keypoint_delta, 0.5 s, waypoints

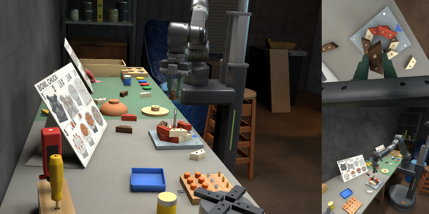R 68 336 1348, 0 100 0, 93 0 -37, 25. Base. Camera 527, 1 28 96, 100 -5 0

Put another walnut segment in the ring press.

R560575462523500490478500510 B500500500
